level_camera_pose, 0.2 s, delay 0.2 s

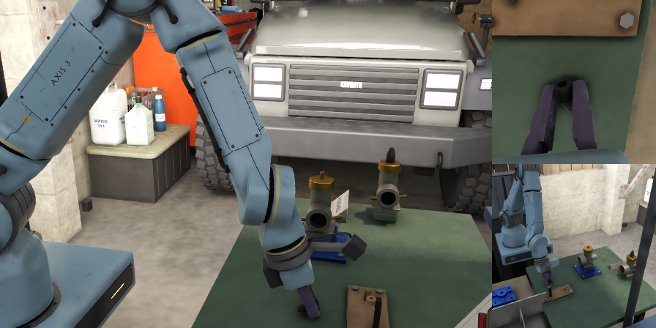R 99 430 578, 37 93 -1, -1 0 -100, 17. Camera 1300, 0 34 94, 100 0 0
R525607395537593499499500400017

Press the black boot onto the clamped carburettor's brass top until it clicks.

R525597399527596503512500401009
